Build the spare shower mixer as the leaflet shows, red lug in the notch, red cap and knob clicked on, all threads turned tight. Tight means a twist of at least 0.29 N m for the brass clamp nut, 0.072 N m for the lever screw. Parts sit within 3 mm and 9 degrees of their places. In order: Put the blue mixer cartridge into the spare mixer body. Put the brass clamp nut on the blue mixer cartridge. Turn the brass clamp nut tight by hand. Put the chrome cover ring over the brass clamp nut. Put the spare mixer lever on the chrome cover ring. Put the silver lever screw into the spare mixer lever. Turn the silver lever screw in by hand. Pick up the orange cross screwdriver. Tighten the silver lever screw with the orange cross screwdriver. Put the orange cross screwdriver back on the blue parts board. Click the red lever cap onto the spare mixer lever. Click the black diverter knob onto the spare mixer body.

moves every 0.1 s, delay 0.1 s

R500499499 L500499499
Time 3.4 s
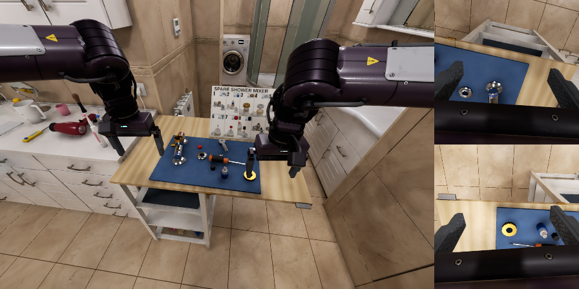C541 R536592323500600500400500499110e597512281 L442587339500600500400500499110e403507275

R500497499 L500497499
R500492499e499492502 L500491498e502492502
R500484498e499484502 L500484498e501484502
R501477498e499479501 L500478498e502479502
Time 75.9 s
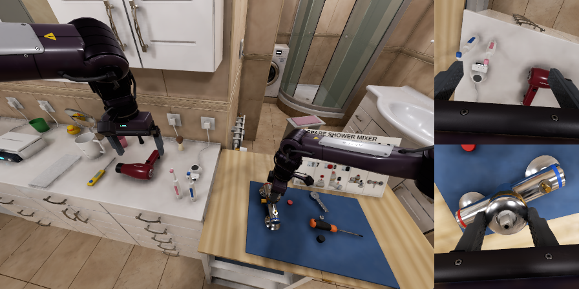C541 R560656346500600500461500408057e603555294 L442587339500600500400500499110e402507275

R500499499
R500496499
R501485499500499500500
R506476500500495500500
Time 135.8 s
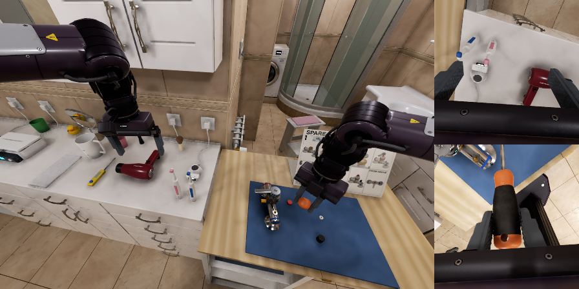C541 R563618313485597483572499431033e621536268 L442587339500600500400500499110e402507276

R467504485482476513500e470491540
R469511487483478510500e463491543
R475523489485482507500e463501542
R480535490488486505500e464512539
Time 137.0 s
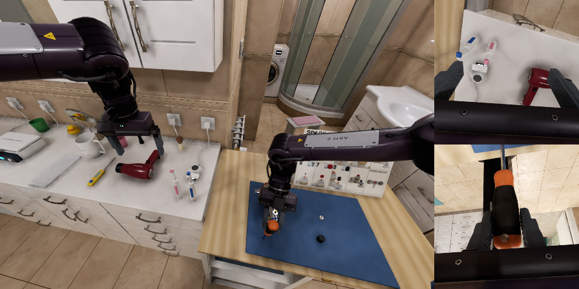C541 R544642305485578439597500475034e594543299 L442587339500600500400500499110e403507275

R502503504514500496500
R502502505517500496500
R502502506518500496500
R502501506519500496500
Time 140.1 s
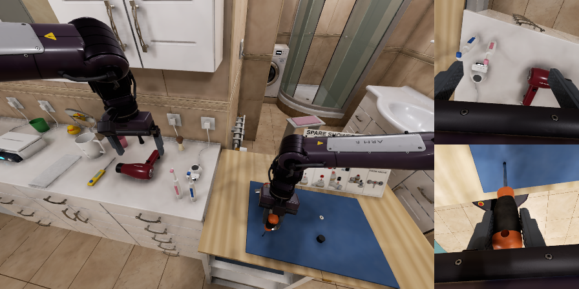C541 R545643311494596474597500475033e603540292 L442587339500600500400500499110e403507276

R502506502510500498500
R502506502511500497500e506509497
R502505503512500497500
R502505502512500497500
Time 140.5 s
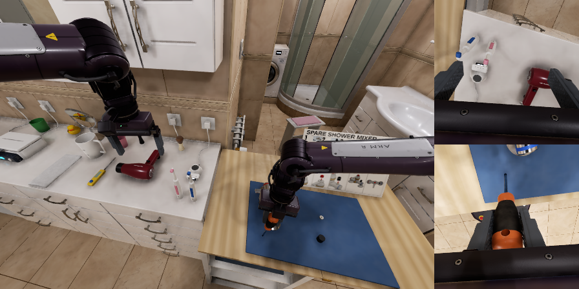C541 R546644313497599488597499475032e605541291 L442587339500600500400500499110e403507276

R501504501509501498500
R501504500507501498500
hold
hold
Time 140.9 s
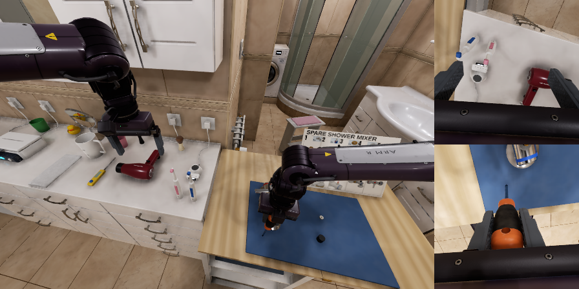C541 R546645314500600500597500475032e606541290 L442587339500600500400500499110e403507276

hold
R502491501500496500490
R503478504500490500490
R505468511501476500490
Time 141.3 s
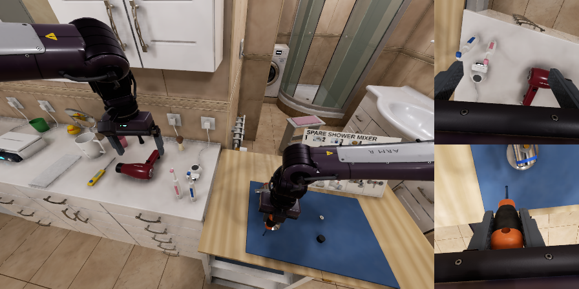C541 R546642314500600500598500479032e607541289 L442587339500600500400500499110e403507275

R508465516501462500500
R509465519500456500500e499479492
R510466520500455500500e496479494
R510466521500455500500e495481495
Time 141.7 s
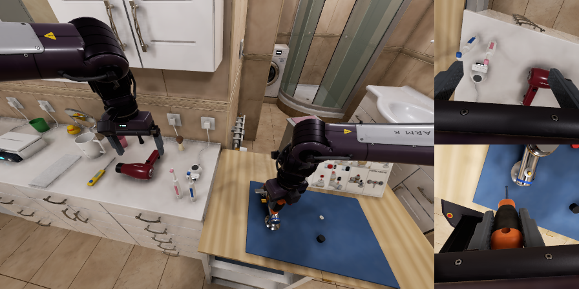C541 R550627322500600500594500535032e608533285 L442587339500600500400500499110e402507275

R510466521500455500500e494482496
R509466520500455499500e492482498
R509467520500455499500e490482499
R509472520500454500500e489484500
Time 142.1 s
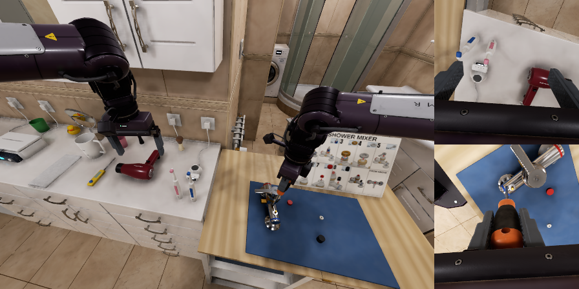C541 R554613331500600500550500587032e606525282 L442587339500600500400500499110e402507275

R509478520500454500500e488486501
R510486520500455500500e487489504
R510493519500456500500e487492507
R508498518501460500500e487494508
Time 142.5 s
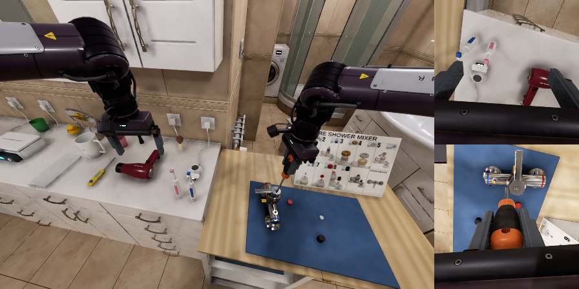C541 R559604342500600500474500597032e601517282 L442587339500600500400500499110e403507275

R507502515501466500500
R505507508501479499500
R502510501500491499500
R500506499
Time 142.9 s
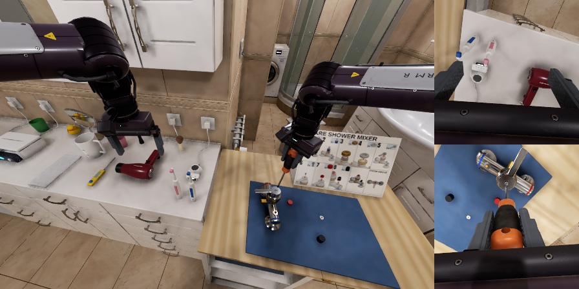C541 R561607346501600500443500582032e598517284 L442587339500600500400500499110e403507275

R500501499
hold
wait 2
R499501499
R499503499500500501500
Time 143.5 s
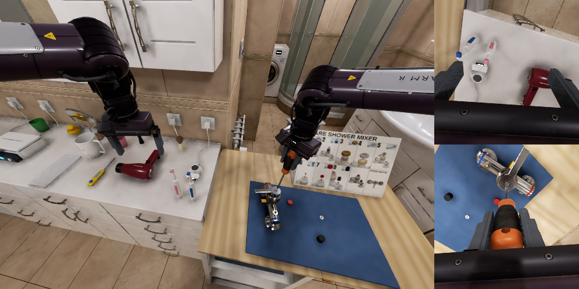C541 R561608346501600500443500582032e598517284 L442587339500600500400500499110e402507275

R499504499
R500505499
R500505498
R500499499
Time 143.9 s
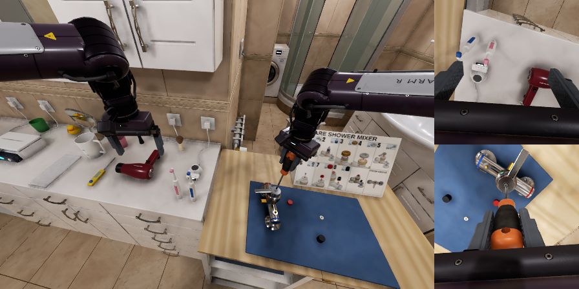C541 R561610347500600500443500582032e599518285 L442587339500600500400500499110e402507275

hold
hold
hold
hold
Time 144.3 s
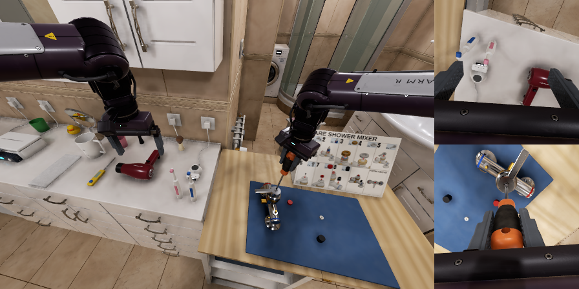C541 R561610347500600500443500582032e598518285 L442587339500600500400500499110e403507275

hold
hold
R500501499
R501503498501502500500
R501503498501514500500
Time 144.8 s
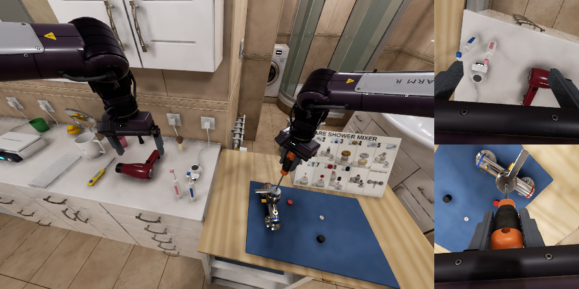C541 R561610347500600500443500582032e599518285 L442587339500600500400500499110e403507275

R501503500500528500500
R501502499500534500500
R501502498501534500500
R501502497501534500500
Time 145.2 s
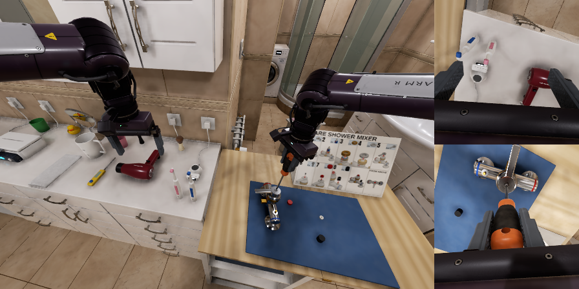C541 R561610346500600500481500598032e601521285 L442587339500600500400500499110e403507275

R501502499500535500500
R501502498500535500500
R501502498500535500500e500504503
R501502498500535500500
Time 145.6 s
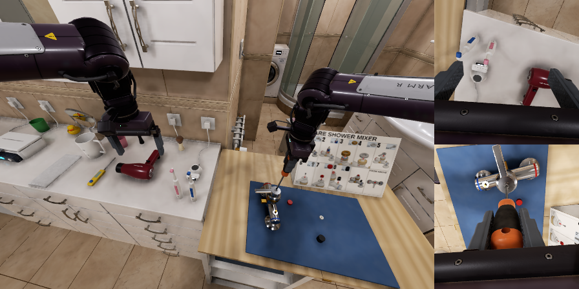C541 R561610346499600500532500595032e602524286 L442587339500600500400500499110e403507275

R499502498500534499500
R499502498500534499500
R500502498500536500500e500504502
R500502498500542500500e499499500
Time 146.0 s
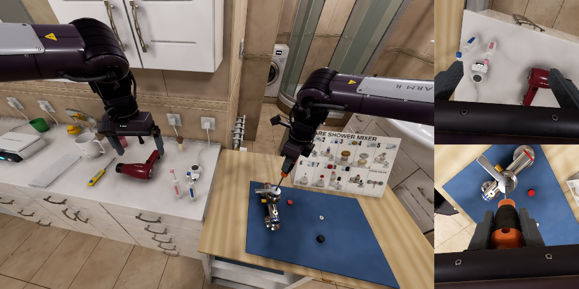C541 R561610346500600500571500571032e602525286 L442587339500600500400500499110e403507275

R500502498500548500500
R499502498500551500500e498500502
R499502498500552500500e497497501
R499502498500552500500
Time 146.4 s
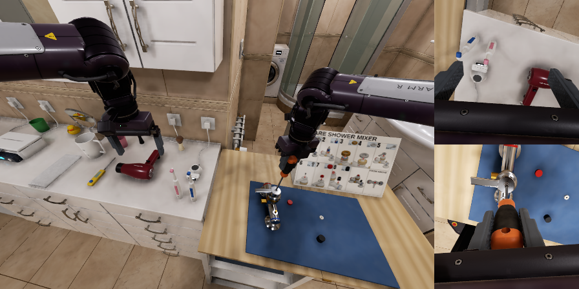C541 R560610346500600500600500499032e602524286 L442587339500600500400500499110e403507275

R498502498500551500500e498502503
R498502498500551500500e497499502
R499502498500551501500
R499502499500552501500e498502503
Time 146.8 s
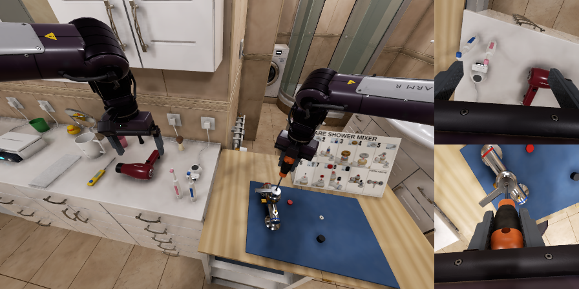C541 R560610346501600501577500436032e602524286 L442587339500600500400500499110e403507275

R499502499500552501500e496498503
R499502499500551501500
R499502499500551501500e497502504
R499502500500552501500e496499503
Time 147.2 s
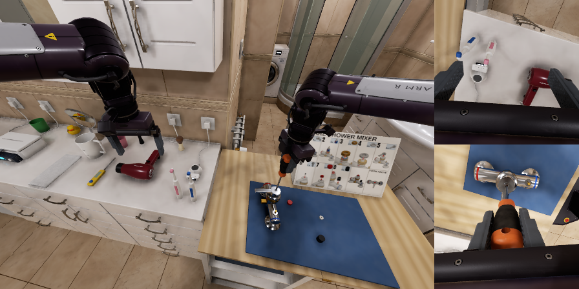C541 R560610346501600501510501401032e602525286 L442587339500600500400500499110e403507276

R499502500500552501500
R499502500500552501500e497501503
R501502501500553502500e498500501
R502502501500553502500
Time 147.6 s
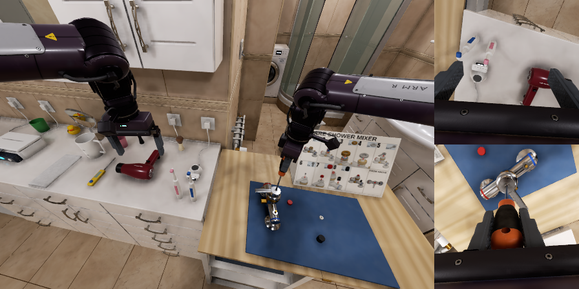C541 R559610346501600500438501422032e601524287 L442587339500600500400500499110e403507275

R500502499501550501500e500501501
R501502499501536501500
R500502499501522501500
R501502500500516501500
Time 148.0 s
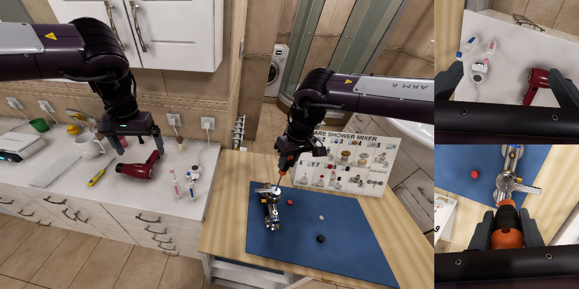C541 R560610347500600500402500480032e601525287 L442587339500600500400500499110e403507276

R501502500500514501500
R499502500500513500500e498501502
R499502498501513500500
R501502499501514501500
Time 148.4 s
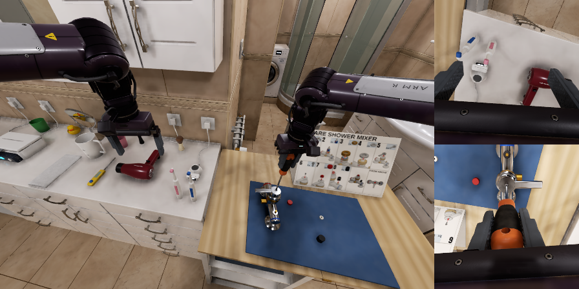C541 R560610347500600500400500496032e601525287 L442587339500600500400500499110e403507276

R501502498501514501500
R501502500500514501500
R499502500500514500500
R499502500500514500500
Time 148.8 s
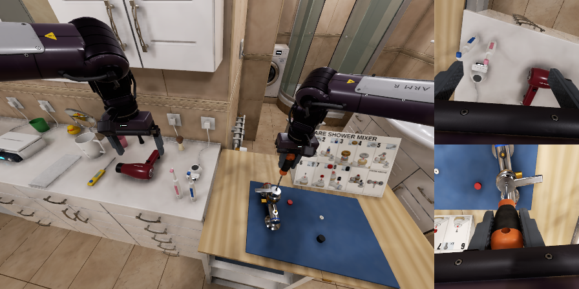C541 R560610347500600500401500513032e602526287 L442587339500600500400500499110e403507276

R501502498501513501500
R501502498501509501500
R500502499
hold
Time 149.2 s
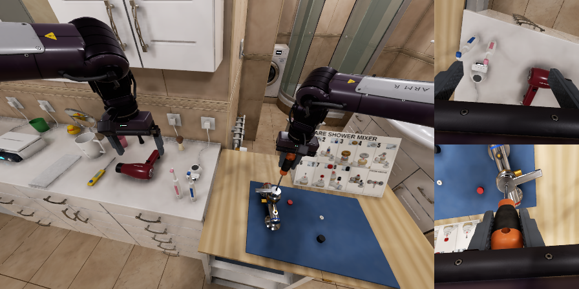C541 R560610347500600500404500527032e602527287 L442587339500600500400500499110e403507275

R500499499500500500500
hold
hold
hold
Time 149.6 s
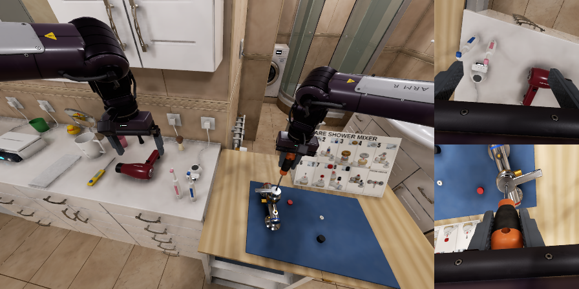C541 R560610347500600500404500527032e602526287 L442587339500600500400500499110e403507275

hold
R503489496500498500508e497492498
R510481493497493501500e495482494
R525484484491480501500e491477493
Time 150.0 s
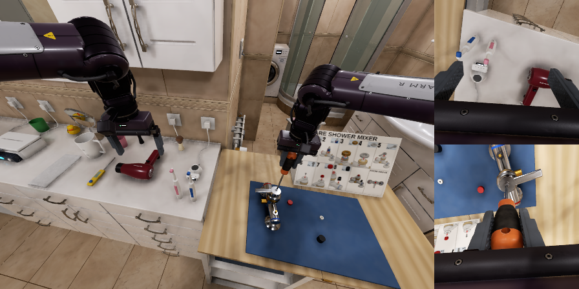C541 R562606345500600498402500522032e602523284 L442587339500600500400500499110e402507275

R540496478486469501500e491483496
R546508476485466499500e490493504
R545519477485466497500e488499510
R543530479486467495500
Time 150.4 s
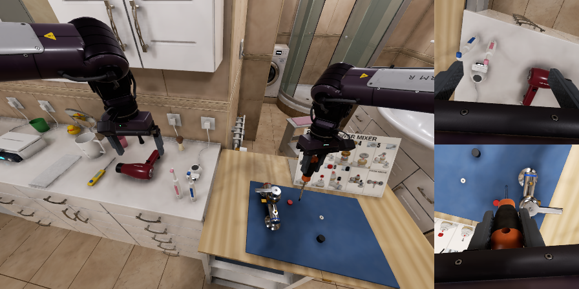C541 R578608337504598480402500479032e600518283 L442587339500600500400500499110e402507275

R542537480488469494500e494515516
R541540480489470493500e501524515
R540541480490470491500e504527513
R541541482491470490500e505528511
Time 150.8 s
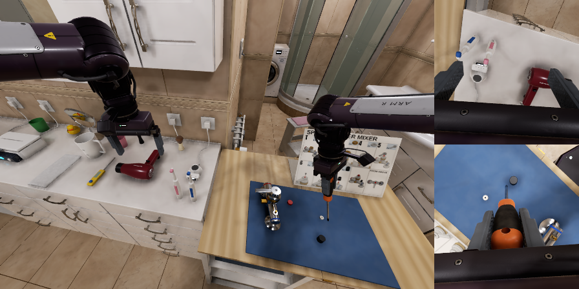C541 R597624329526591469423500437032e599524287 L442587339500600500400500499110e403507275

R542540483492470490500e508530508
R541540485493471489500e510530504
R537538487495473489500e510530502
R527531490497479491500e508526501
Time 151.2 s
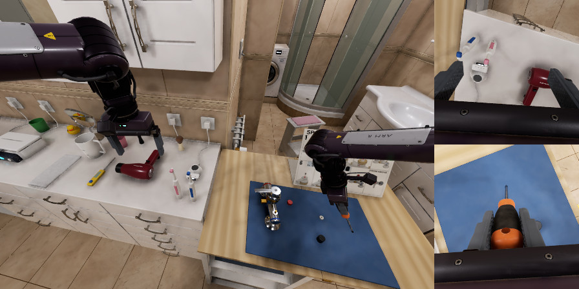C541 R615643322553581476458500409032e603536290 L442587339500600500400500499110e402507275

R516525493499486494500e504521502
R501522498500493497500e498520506
R489521501
R482523504
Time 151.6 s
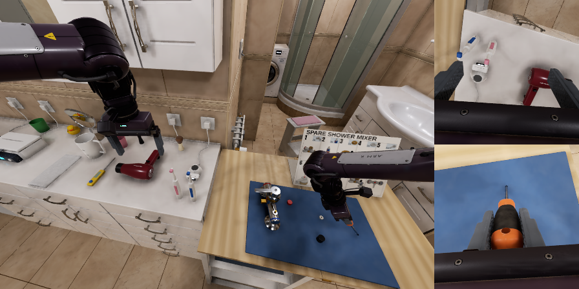C541 R620654321562577484475501403032e606546291 L442587339500600500400500499110e402507275

R480527505
R481529504
R485530503
R488529502
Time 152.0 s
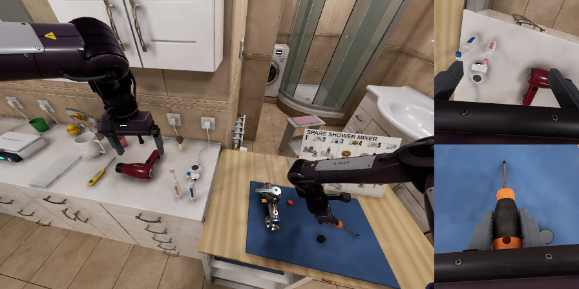C541 R613666323563576484474501403032e598554297 L442587339500600500400500499110e403507275

R491527501500499501500e489525505
R494523500e494524501
R496518500e494517501
R498510500e494509502
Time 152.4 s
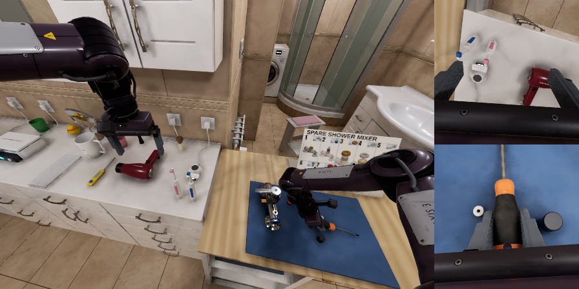C541 R609678324563576484475500403032e593565300 L442587339500600500400500499110e402507275

hold
hold
hold
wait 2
R500498499
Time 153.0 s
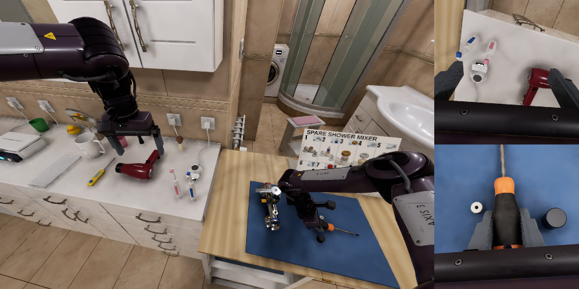C541 R609680324562577484475500403032e592567300 L442587339500600500400500499110e402507275

hold
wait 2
R500499499500500500522
hold
hold
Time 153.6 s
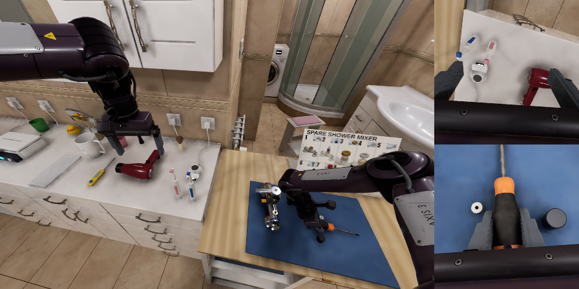C541 R609679324562577484475500403032e592567300 L442587339500600500400500499110e402507275

hold
hold
hold
R499492500
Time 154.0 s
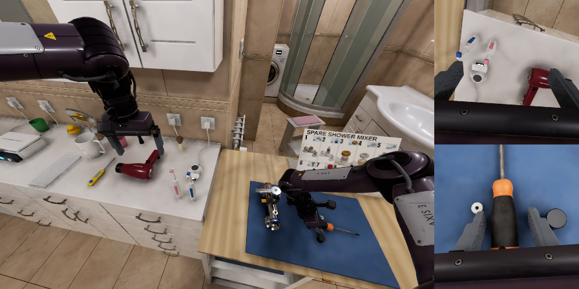C541 R609679324562577484475500403054e592567300 L442587339500600500400500499110e402507275

R499479500
R493472507502500506500
R483474518504500515500
R475481528506500522500
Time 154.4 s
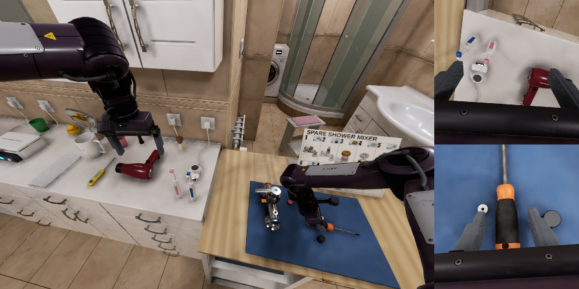C541 R608672325559579485475500403054e596561298 L442587339500600500400500499110e403507275

R470491534506499525500e519494486 Le503500503
R468501536506499526500e513507489
R469509535506499526500e509516491
R473511530506499523500
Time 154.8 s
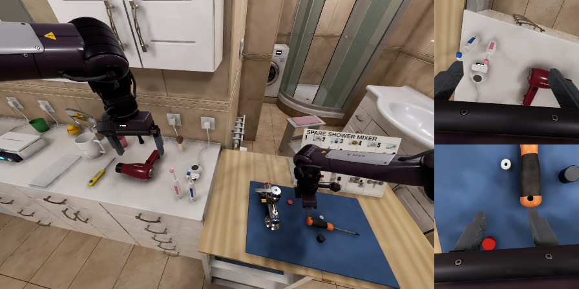C541 R593668342523597495476500403054e606559292 L442586339500600500400500499110e403506275

R480510522505500517500
R487507512503500511500
hold
R499500500501500501500
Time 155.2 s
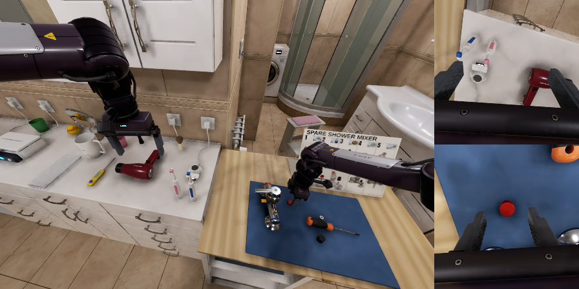C541 R586672350501600500477500403054e606562291 L442587339500600500400500499110e402507275

hold
hold
hold
R499499498
hold
